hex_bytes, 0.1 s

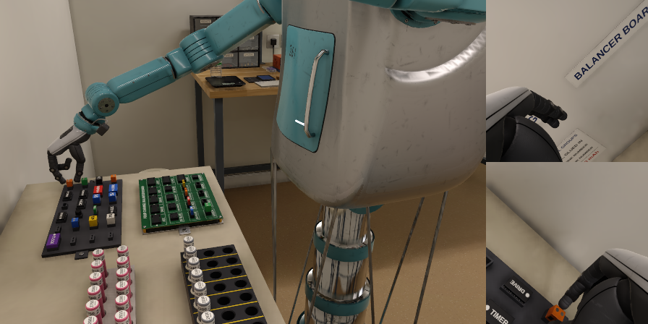R -443 438 926, 1 100 0, -97 0 -25, 9, tips 15 30 125, 15 64 126, 6 43 74. L -291 -30 637, 0 100 0, 97 0 25, 96, tips 15 12 123, 21 -106 124, 4 -106 125. Base. Camera 476, 0 39 92, 100 0 0

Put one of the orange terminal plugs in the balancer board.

80180380E800800800EA3800800800800800800800800800800800800800800800000800800800800800800800800800800800800
